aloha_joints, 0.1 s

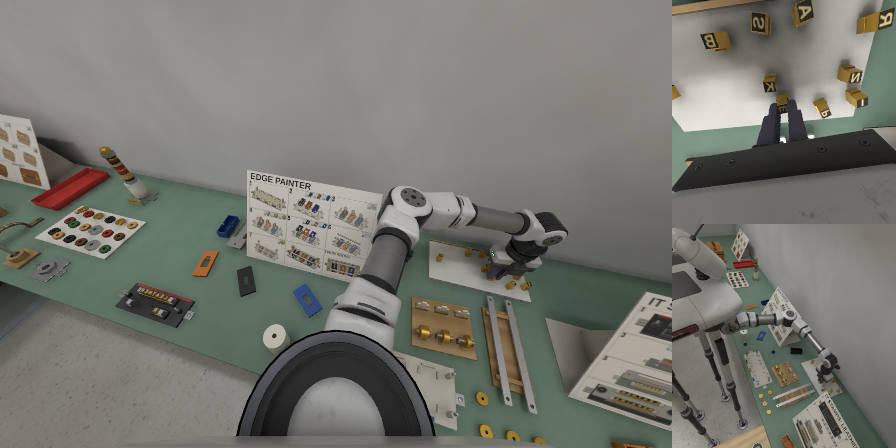R joints 17 87 101 75 90 78 97, 589 -495 44, 0 -1 -100, -16 -99 1, 12. Torso joints 667. Base. Head 0 49. Camera 248 0 676, 66 0 -75, 0 -100 0
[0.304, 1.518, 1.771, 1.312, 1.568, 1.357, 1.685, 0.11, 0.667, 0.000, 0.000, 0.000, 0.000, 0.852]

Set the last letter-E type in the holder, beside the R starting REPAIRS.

[0.248, 1.580, 1.736, 1.405, 1.533, 1.401, 1.603, 0.00, 0.667, 0.000, 0.000, 0.000, -0.001, 0.851]
